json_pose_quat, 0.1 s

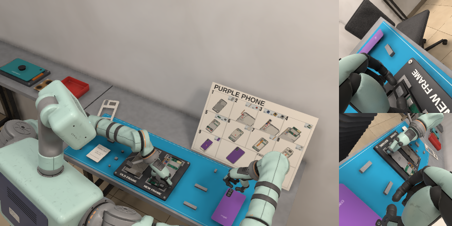R 508 -360 119, 0 0 -100, -13 99 0, 1, tips 15 29 91, 15 50 92, 6 36 62. L 418 -119 14, 0 -8 -100, -16 98 -8, 16, tips 14 -19 90, 14 -58 92, 5 -38 53. Base. Camera -193 -598 1053, 60 46 -66, 63 -77 4
{"right": {"position": [0.508, -0.360, 0.119], "rotation": [0.002, 0.066, -0.998, 0.001], "gripper": 0.001, "thumb": [0.015, 0.029, 0.091], "index": [0.015, 0.050, 0.092], "middle": [0.006, 0.036, 0.062]}, "left": {"position": [0.418, -0.119, 0.014], "rotation": [0.002, 0.081, -0.996, 0.039], "gripper": 0.016, "thumb": [0.014, -0.019, 0.090], "index": [0.014, -0.058, 0.092], "middle": [0.005, -0.038, 0.053]}, "base": [0.000, 0.000, 0.000]}

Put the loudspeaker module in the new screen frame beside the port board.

{"right": {"position": [0.509, -0.360, 0.119], "thumb": [0.014, 0.029, 0.091], "middle": [0.006, 0.037, 0.062]}, "left": {"position": [0.418, -0.120, 0.018], "gripper": 0.017, "index": [0.015, -0.058, 0.092]}}
